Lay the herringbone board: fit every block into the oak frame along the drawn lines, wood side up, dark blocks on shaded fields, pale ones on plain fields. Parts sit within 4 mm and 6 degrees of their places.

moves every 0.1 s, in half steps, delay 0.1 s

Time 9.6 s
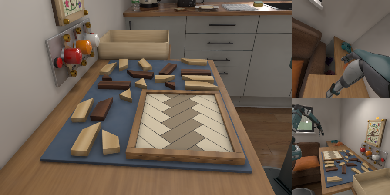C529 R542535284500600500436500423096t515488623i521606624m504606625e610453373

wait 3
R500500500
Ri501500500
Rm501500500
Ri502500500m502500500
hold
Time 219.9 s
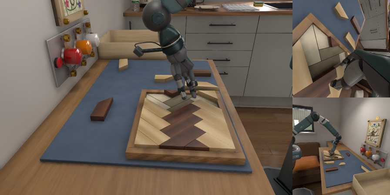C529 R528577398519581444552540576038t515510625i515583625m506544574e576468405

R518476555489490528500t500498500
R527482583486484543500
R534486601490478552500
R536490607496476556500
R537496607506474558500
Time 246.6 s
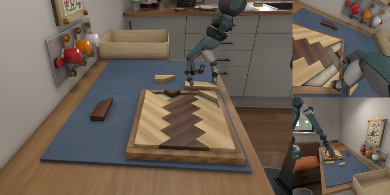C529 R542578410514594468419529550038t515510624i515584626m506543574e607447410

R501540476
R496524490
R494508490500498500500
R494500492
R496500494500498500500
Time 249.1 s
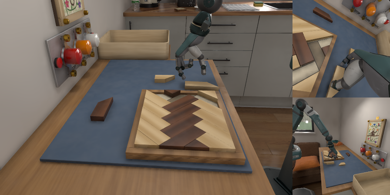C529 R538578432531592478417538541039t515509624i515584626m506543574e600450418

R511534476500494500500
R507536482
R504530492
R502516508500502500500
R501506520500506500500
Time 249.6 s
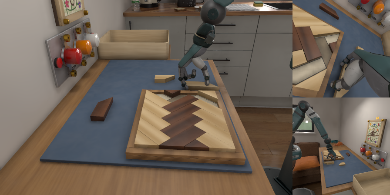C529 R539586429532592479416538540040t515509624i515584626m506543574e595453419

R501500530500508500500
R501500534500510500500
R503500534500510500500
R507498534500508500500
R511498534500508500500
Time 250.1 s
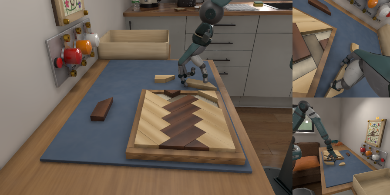C529 R540586437530592476420538546040t515509624i515584626m506543574e596453422

R513500533500510502500
R515500531500510502500
R519500529500508500500
R521500529500508500500
R523500527500508500500
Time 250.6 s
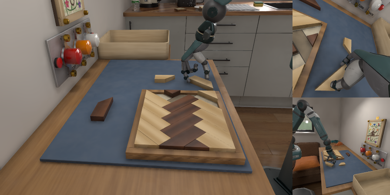C529 R544586445527593474424537553040t515509624i515584626m506543574e598453425

R523500523500508500500
R521500517500506500500
R512500509500504500500
R504498504
R500490500
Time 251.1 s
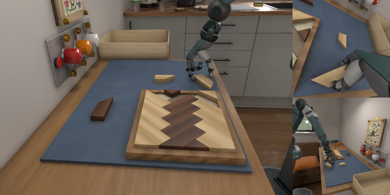C529 R548586448526593473427537557040t515509624i515584626m506543574e600452427

R498480500
R498470500498502498500
R500464500496508496500
R500462502488526489500
R502466504481542479500
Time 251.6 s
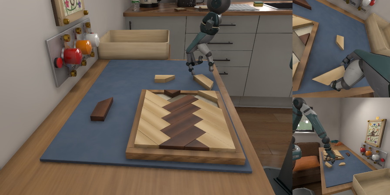C529 R548577448527589463437545563040t515509624i515584626m506543574e604449425

R502476506479552473500
R504486504479554471500
R504490502483554469500
R504492502485554469500
R504494502489554466500
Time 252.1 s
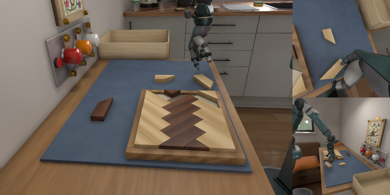C529 R549573448525575438483566573040t515509624i515584626m506543574e600453428

R506496500491554464500
R504500500494554462500
R504504500496552460500
R504506498498550458500
R504508498502548456500
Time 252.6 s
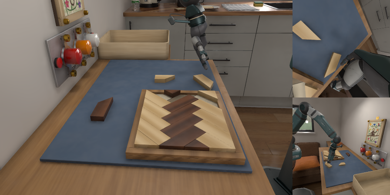C529 R550573447515564425542565564040t515509624i515584626m506543574e591460434

R504514496506546454500
R504518496508544452500
R504522496512540451500
R502524496514538449500
R502526496516534449500
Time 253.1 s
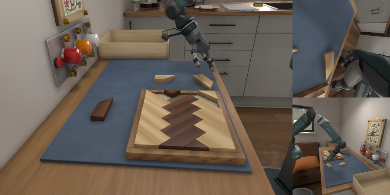C529 R551577446513565425586530542040t515509624i515584626m506543574e580473439

R502530496518530451500
R502530496514520461500
R500528498509512476500
R500518500506506490500
hold
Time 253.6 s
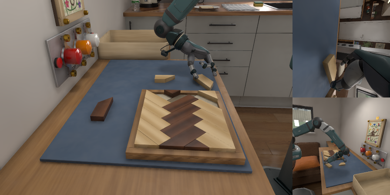C529 R551585446521568430596499528040t515509624i515584626m506543574e571485442

R500500500500500500500
hold
hold
hold
R498508502t500505500i500496500
R498516506
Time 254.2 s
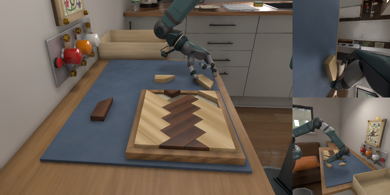C529 R551585446521568430596499528040t515509624i515584626m506543574e571486442

R498518504t500505500
R500516502t500504500i500495500
R500510500t500503500i500495500
Rt500503500i500495500
Rt500504500i500494499
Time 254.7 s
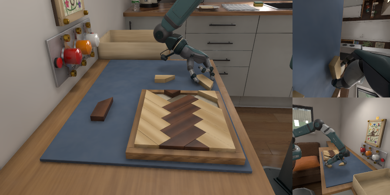C529 R551588447521568430596499528029t515516624i515576626m506543574e570489443

Ri500494499
Rt500504500i500494500
Rt500504500
Rt500501500i501500500
R500498500504502500500t501504499i501496499m500500499
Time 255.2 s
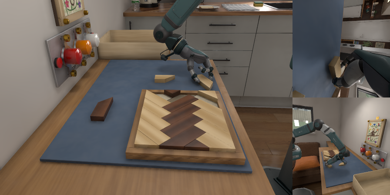C529 R551588446521568430596499528023t515519624i515571626m507543574e570488443

R502498498516508503500t501506499i501494499m500500497
R504496496528514507500t500507499i500493499
R504494494534518507500m500500497
R504496494532518507500m500500497
R502496496520512503500t501506499m500500497
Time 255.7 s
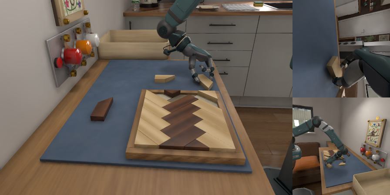C529 R551588446511582444599498517022t515520624i515571625m507543571e574479439

R500490500m500500497
R498478500500500500500
R498464494498498500500m500500497
R493444470498490500500
R488432446496482500500
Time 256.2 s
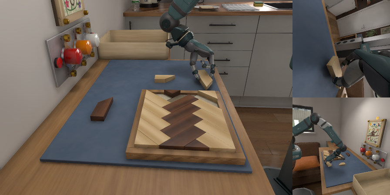C529 R551582445509585448599498515022t515520624i515571625m507543566e577474435

R483442433496476500500m500501499
R483464427494474498500
R476486413494468498500
R474500397492462498500
R474512393492462498500
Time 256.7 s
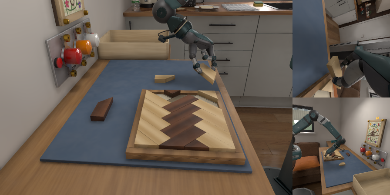C529 R546572421525583449590499543022t515520624i515571625m507544565e575469419

R476522403494466496500
R483528435496476498500
R491530468496488500500
R498518492498496500500
hold
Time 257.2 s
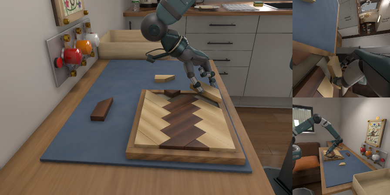C529 R542578405536580453580499560022t515520624i515571625m507544565e569475408

hold
hold
hold
hold
Rt499506500i501493499
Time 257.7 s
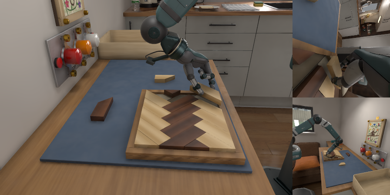C529 R542578405536580452580499559022t515520624i515571625m507544565e569475409

hold
hold
hold
hold
R500502502496498498500
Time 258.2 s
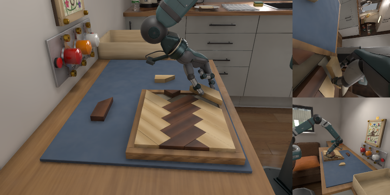C529 R542578405536580452580499559022t515520625i515570625m507544565e569475409

R500504502492496496500
R498508502
R500512500
R500512500500500500500
R500512500
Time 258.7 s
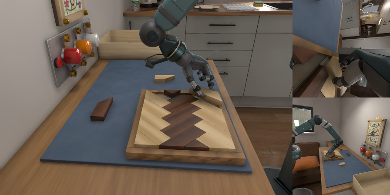C529 R542580406538578450579500561022t514520625i515570625m507544565e568477409

R500512500
R500510500
R500508500
hold
R498502498
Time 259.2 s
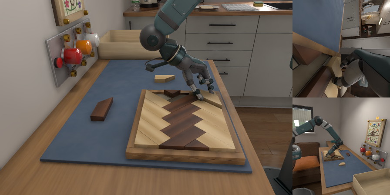C529 R542583406538578450579500561022t514520625i515570625m507544565e567479409

R498500496502500500500
hold
hold
hold
Rt501503499i501497499
Rt500501500i500500501
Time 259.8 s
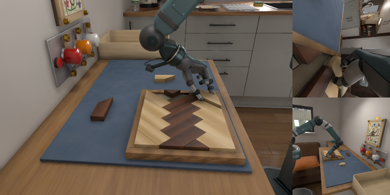C529 R542583405538578451579500561022t514520625i515571626m507544565e567479409

R500498498t500498500i500502500
Rt500495500i500504500
Rt500490500i500510499m500500502
Rt501493500i500509500m500499505
Ri500505500m500500506
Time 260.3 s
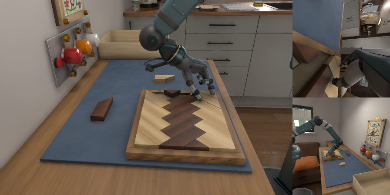C529 R542582405538578451579499561033t514514625i515579626m507544566e567479409

Rt501500500m500500506
Rm500500505
hold
hold
R500488508500502498500
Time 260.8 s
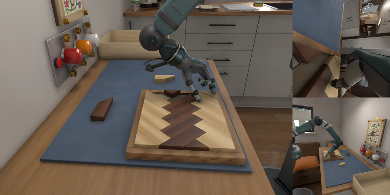C529 R542582405538578451579499561035t515512625i515581626m507544574e567479409

R499476518502506494500
R500476548503516488500
R499486572505526480500
R497502576505526478500
R498518558503520482500
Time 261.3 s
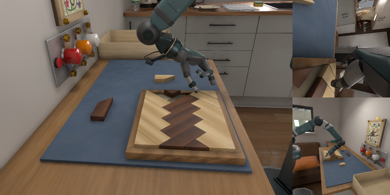C529 R542578418540575447587487547035t515512625i515581626m507544574e565483419

R501528532502512490500
R500532510
R502522498
R504508492502498500500
hold
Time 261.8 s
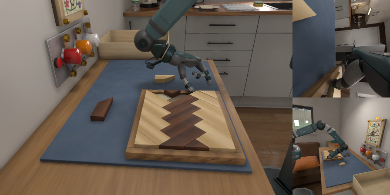C529 R542584422541574446589483543035t515512625i515581626m507544574e562489422

hold
R500498498
hold
R500494502
R498488504
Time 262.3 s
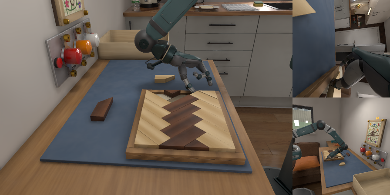C529 R542584422541574446588482543035t515512625i515581626m507544574e563489422

R498478502500500500500
R500472500
R500482500
hold
hold
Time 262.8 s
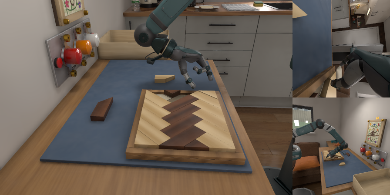C529 R542579422541574446589482543035t515512625i515581626m507544574e564486422

hold
R500498500
hold
hold
hold
R494486496504500506500
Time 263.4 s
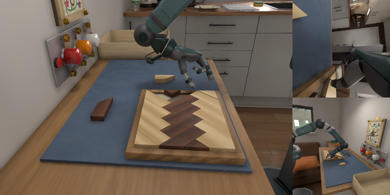C529 R542579422541574446589482543035t515512625i515581626m507544574e564486422

R482474493508500512500
R459472482519502527500
R437480473530504541500
R426490465532510551500
R424504465530514555500
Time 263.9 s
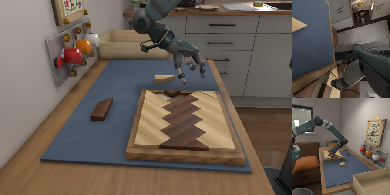C529 R529574417515591462593500538035t515512625i515581626m507544574e569476414

R431522471524514551500
R443534476516514541500
R467540487509508526500
R488538497
R494524504
